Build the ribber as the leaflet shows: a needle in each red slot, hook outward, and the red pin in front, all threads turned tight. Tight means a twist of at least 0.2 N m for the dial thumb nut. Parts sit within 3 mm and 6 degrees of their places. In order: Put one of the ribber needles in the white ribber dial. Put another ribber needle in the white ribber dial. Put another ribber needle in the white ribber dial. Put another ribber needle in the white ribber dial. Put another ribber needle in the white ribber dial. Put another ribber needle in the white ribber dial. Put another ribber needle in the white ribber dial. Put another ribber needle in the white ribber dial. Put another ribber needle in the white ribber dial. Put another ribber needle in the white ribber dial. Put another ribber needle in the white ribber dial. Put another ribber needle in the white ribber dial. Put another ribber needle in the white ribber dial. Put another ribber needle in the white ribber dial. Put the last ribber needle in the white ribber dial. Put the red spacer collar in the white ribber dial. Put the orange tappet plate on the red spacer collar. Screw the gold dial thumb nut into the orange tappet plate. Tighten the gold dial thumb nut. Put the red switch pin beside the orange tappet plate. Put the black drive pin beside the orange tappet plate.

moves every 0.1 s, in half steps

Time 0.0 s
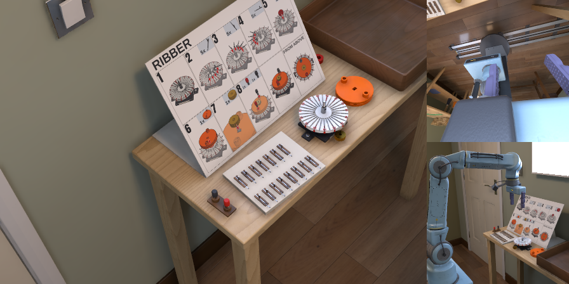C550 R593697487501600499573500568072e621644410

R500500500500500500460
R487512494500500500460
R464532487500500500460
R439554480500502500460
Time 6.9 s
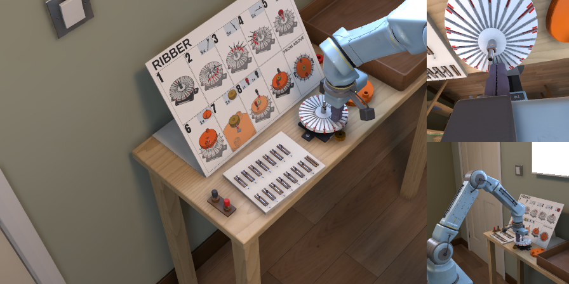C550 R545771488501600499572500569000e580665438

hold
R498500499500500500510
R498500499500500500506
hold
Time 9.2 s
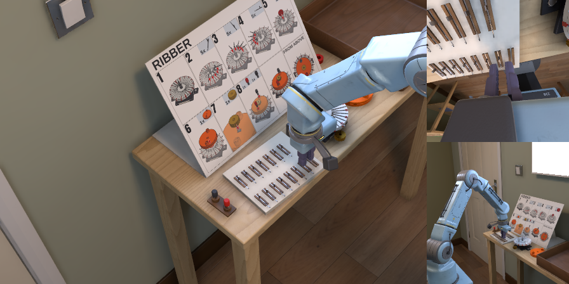C550 R524775461501600500577499564012e569667423

R500510500500502500500
R502518501
R502518501
R503510502
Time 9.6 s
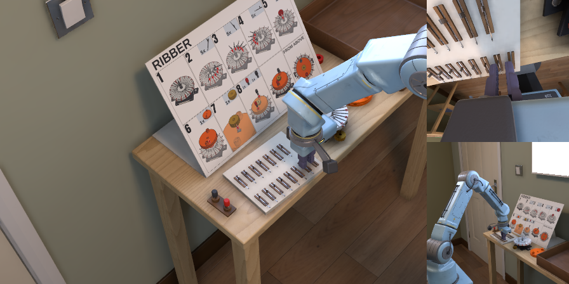C550 R524778461501600500577499563012e568668424

hold
hold
R499498502500500500488
hold
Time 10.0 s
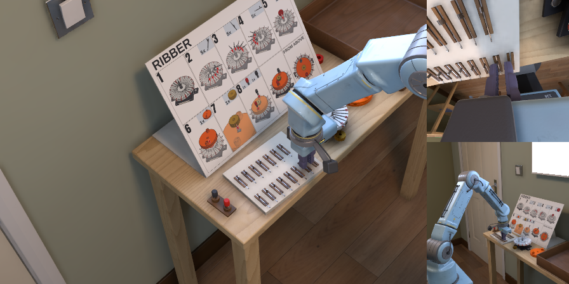C550 R525778462501600500578499563007e568668424

R500500500
hold
hold
hold
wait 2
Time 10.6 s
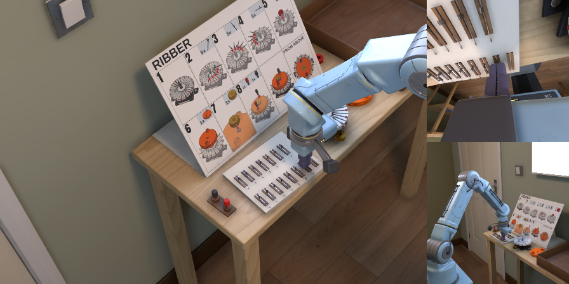C550 R525778462501600500578499563000e568668424

R500470500
R505440504500496500500
R523428529500480500500
R544442558500466500500e548474520
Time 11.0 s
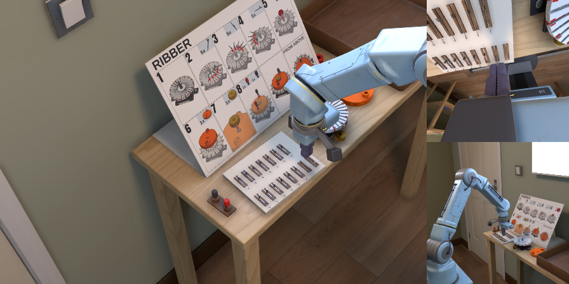C550 R526768464501600500573499568000e574663423

R564464584500458500500e545484540
R571488594500458500500e539496554
R571504597500460500500
R567512586500462500500
